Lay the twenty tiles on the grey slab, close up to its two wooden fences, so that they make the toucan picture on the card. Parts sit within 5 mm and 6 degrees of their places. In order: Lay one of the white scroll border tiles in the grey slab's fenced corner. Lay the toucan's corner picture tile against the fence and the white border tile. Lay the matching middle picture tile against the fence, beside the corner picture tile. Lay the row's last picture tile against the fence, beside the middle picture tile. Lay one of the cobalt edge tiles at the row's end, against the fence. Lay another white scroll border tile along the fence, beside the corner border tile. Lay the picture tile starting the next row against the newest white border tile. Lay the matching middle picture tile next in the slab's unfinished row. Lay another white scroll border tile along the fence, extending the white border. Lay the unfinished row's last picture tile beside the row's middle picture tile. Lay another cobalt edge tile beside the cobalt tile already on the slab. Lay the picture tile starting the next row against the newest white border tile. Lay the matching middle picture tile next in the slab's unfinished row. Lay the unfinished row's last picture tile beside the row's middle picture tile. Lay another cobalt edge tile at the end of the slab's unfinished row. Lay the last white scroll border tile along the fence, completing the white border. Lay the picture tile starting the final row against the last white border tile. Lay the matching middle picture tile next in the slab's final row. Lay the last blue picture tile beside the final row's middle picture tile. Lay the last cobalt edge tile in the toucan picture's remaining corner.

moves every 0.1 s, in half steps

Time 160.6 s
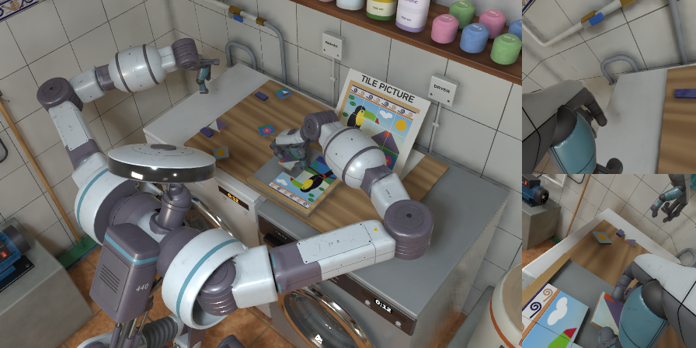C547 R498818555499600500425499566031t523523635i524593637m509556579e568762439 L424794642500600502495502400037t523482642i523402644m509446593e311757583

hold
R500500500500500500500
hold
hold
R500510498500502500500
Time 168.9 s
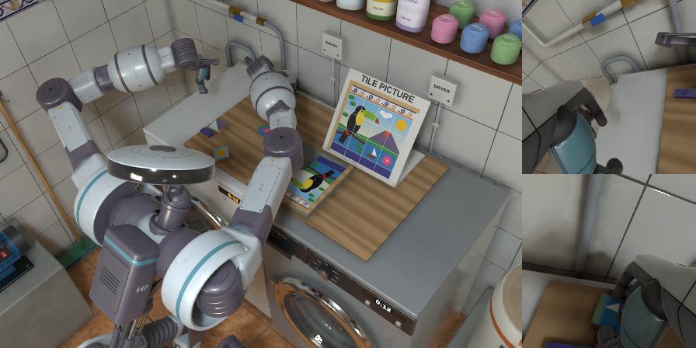C547 R494828661489598519587500549031t525523633i524594635m509554592e494771522 L423793641500600502495502400037t523482642i523402644m509446593e311757583

Rt499508502i501491500m500500497
Rt499514500i502485498m500499496
Rt499517499i502484496m500500496
Rt500518496i503484494m500500496
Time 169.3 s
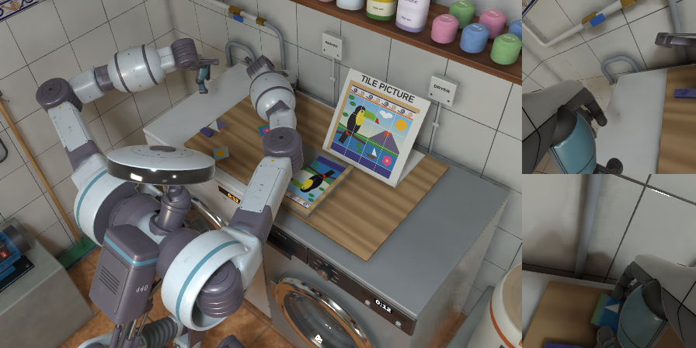C547 R494828661489597520587500549030t526523634i524592636m509554589e494771522 L423793641500600502495502400037t523482642i523402644m509446593e311757583

R505516503t499515497i502487495m500500496
R505498503t499513498i502489496m500500496
R505484503t499511499i501490497m500500496
R504472501t499509499i501493498m500500496e502476500
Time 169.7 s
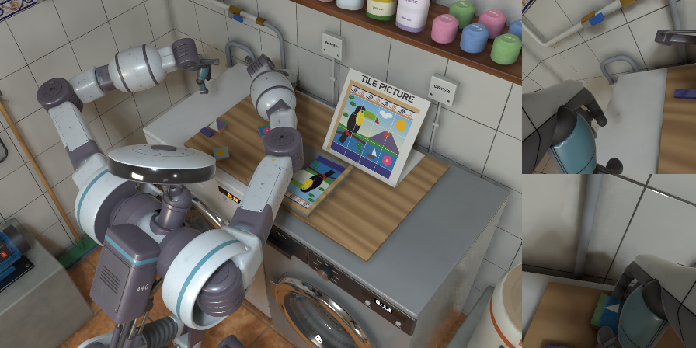C547 R495827661489598519587500549030t524523635i525591635m509554583e494771522 L424794642500600502495502400037t523482642i523402644m509446593e311757583

R501462496t500508498i501494498m500500496
R501454492m500501497
R505458477t501508496i501493498m500501498
R510462454500498500500
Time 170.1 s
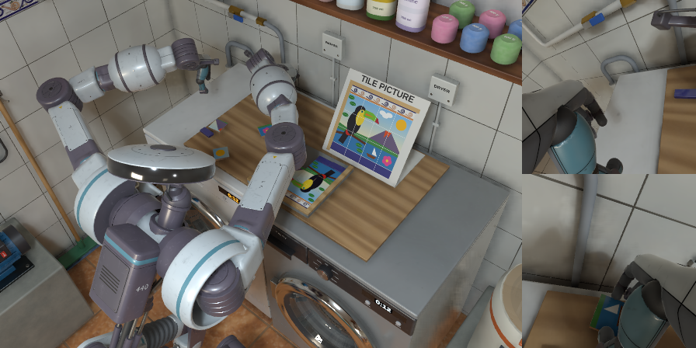C547 R495819659490598520587499549030t524523635i525591635m509555579e497765521 L423794642500600502495502400037t523482642i523402644m509446593e311757583

R513470425500492500500
R516472399500486500500e633472426
R517472382498478500500e638468407
R516478374498468500500e636476395
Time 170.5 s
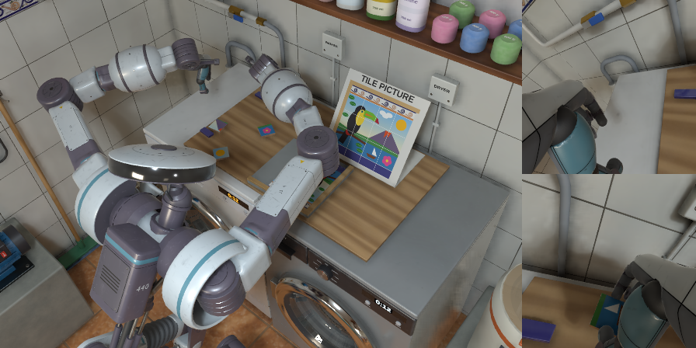C547 R497814641490598519583498556030t525524634i525592635m509555579e522760507 L424794642500600502495502400037t523482642i523402644m509446593e311757583

R516482374498456502500e629488388
R518490372496446503500
R520494376496438503500
R519500382496434501500e597518375
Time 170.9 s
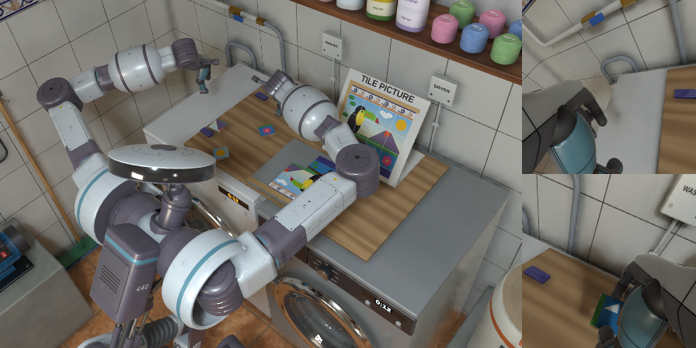C547 R500811619485598515564497577030t525524634i525592635m509555579e546759483 L424794642500600502495502400037t523482642i523402644m509446593e311757583

R519502392498430500500e580516383
R516504403498428502500
R515508409498428502500
R514510417498430502500
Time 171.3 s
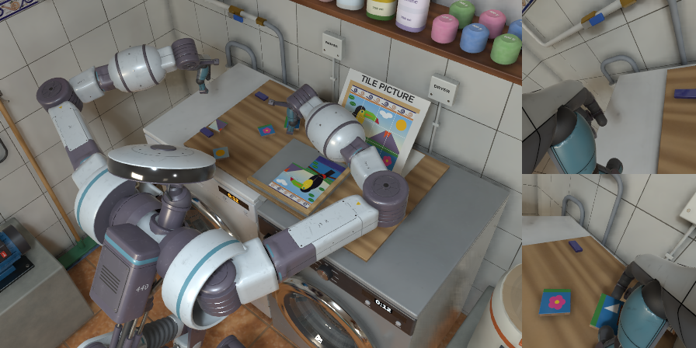C547 R503813595481598505516498599030t525524634i525592635m509555579e559764463 L424794642500600502495502400037t523482642i523402644m509446593e311757583

R513510423498430502500
R512514428496430503500
R510514432498428502500e512542470
R509516436498428502500
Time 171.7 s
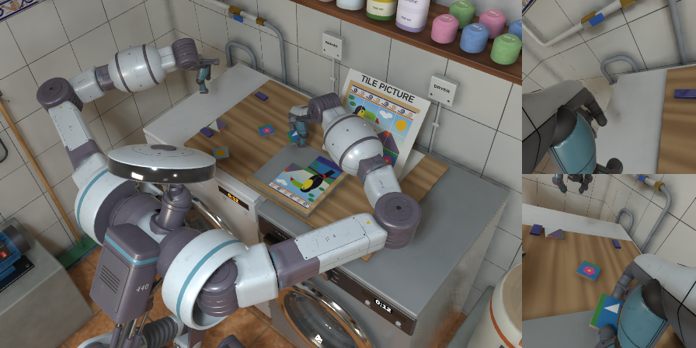C547 R505815580481598496469498595030t525524634i525592635m509555579e564772452 L424794642500600502495502400037t523482642i523402644m509446593e311757583

R507514440498432500500
R508514446498438500500
R506510457498446500500
R504506469496460501500
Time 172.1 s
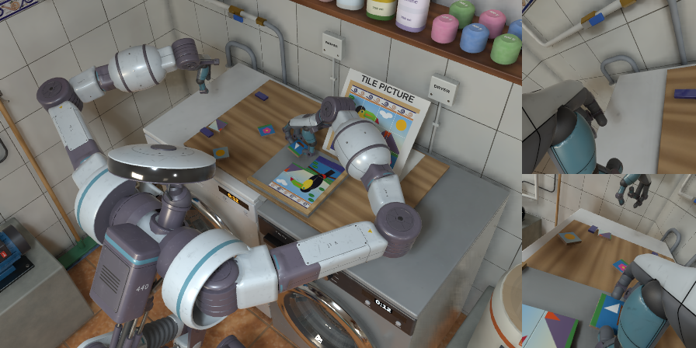C547 R506817569484598489432498574030t525524634i525592635m509555579e564779451 L424794642500600502495502400037t523482642i523402644m509446593e311757583

R501502482496474501500e496502511
R501500492
hold
hold
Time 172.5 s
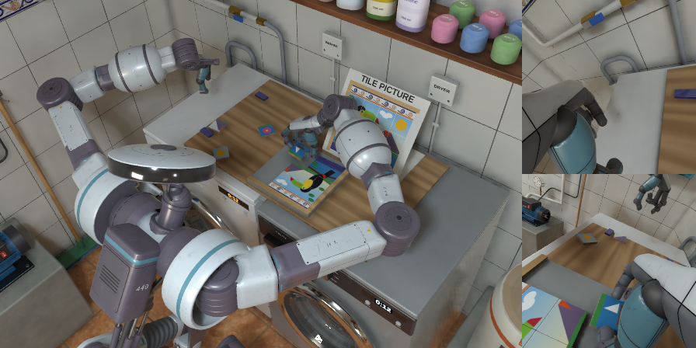C547 R506817566486598486424499566030t525524634i525592635m509555579e563779453 L424794642500600502495502400037t523482642i523402644m509446593e311757583

hold
R498510498500502500500
R495522495500506500500
R497528492
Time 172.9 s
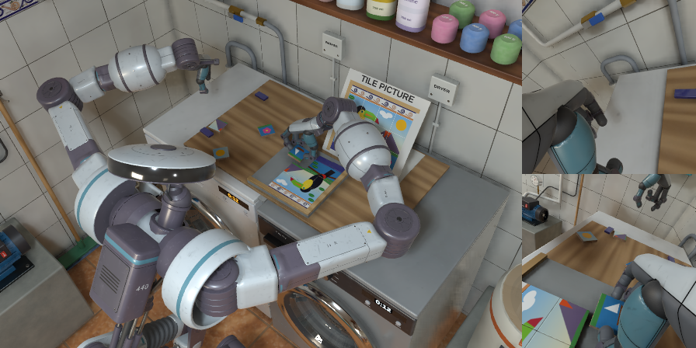C547 R506819566485598485426499567030t525524634i525592635m509555579e564780452 L424794642500600502495502400037t523482642i523402644m509446593e311757583

R497522494
R497516496
R495510495
R495510493
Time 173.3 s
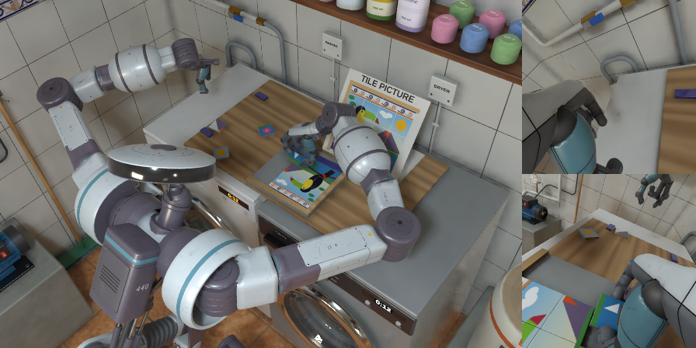C547 R505823565485598486426499568030t525524634i525592635m509555579e564782450 L424794642500600502495502400037t523482642i523402644m509446593e311757583

R495510495
hold
hold
hold
Rt501503499i500496499
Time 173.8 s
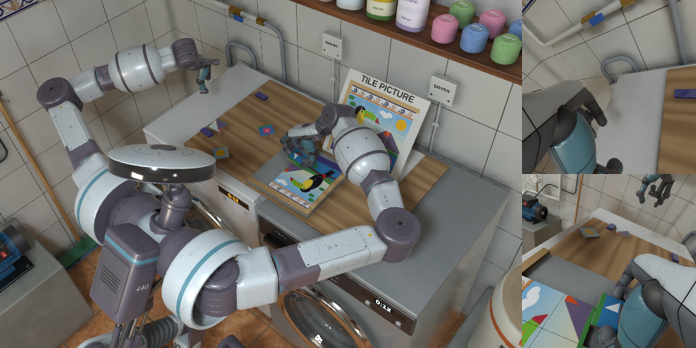C547 R505824564485598486426499568029t524524633i524593635m509555579e564783450 L424794642500600502495502400037t523482642i523402644m509446593e311757583

R500502498t499500500i500499500
R500498500t500499500i500500501
R500492500i500500502
R502488502t500498501i500501503
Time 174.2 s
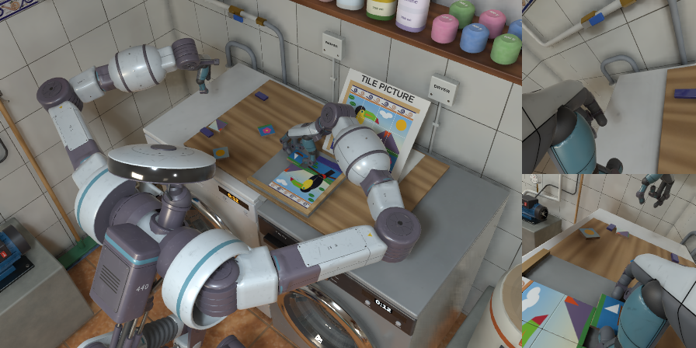C547 R505823564485598486426499567031t524523634i524594637m509555579e564783450 L424794642500600502495502400037t523482642i523402644m509446593e311757583

R503488504t500498502i500501503e501486504
R503490510493500491500t497496507i498504507m500499505
R504490512486500484500m500500507
R505488505481500479500m500500507
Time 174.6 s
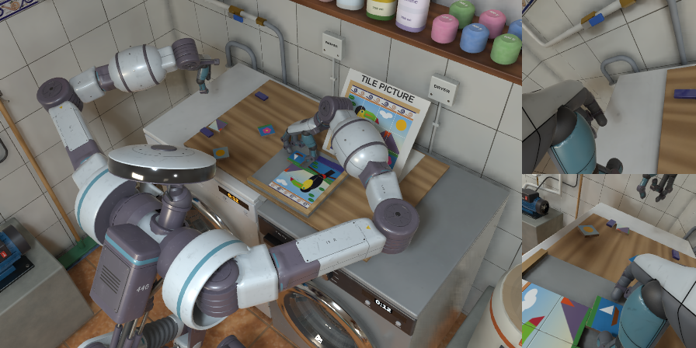C547 R506821565492598480426508567037t522519640i522598644m509555585e563778454 L424794642500600502495502400037t523482642i523402644m509446593e311757583

R509490495483500480500m500500507
R518494483490500487500t500500501m500500506
R525498476t501499502m500500505
R525500476i500499499
